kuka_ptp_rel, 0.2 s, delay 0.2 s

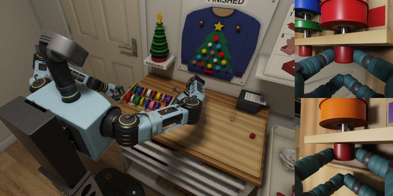R joints 82 39 -96 56 -57 105 -158, 467 -249 38, -57 35 -74, 80 5 -59, 19, tips 18 -17 130, 19 18 131, -19 5 126, -19 -5 127. L joints 99 61 -124 136 -153 46 -82, 454 125 38, 61 -34 -72, -77 -4 -64, 17, tips 19 16 130, 19 -17 131, -19 -5 130, -19 5 130. Torso joints 639. Base. Camera -219 -510 802, 63 40 -66, 51 -86 -4

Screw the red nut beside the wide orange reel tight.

R: PTP_REL {A1 1.10, A2 7.39, A3 1.13, A4 12.50, A5 -2.86, A6 -8.38, A7 1.84}
R: GRIP(28.0)
R: SET_thumb({thumb_x -0.1, thumb_y -1.7, thumb_z 0.1})
R: SET_index({index_x 0.0, index_y 2.9, index_z 0.2})
R: SET_middle({middle_x 0.0, middle_y 2.1, middle_z 0.1})
R: SET_ring({ring_x 0.0, ring_y -1.6, ring_z 0.2})
L: PTP_REL {A1 5.11, A2 -1.78, A3 -0.44, A4 -3.82, A5 19.24, A6 -2.76, A7 -8.97}
L: GRIP(1.9)
